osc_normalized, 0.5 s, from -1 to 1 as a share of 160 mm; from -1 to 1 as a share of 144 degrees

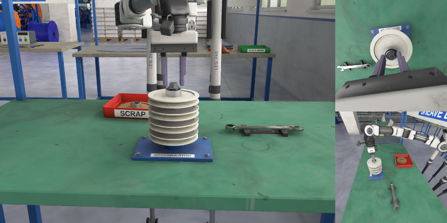R 872 45 189, 0 0 -100, 19 -98 0, 31. Base. Camera 1656 139 358, -94 -13 -30, -14 99 -1

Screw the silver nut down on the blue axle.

[0.004, -0.002, 0.000, -0.001, 0.001, -0.027, 1.00, 0.000, 0.000, 0.000]
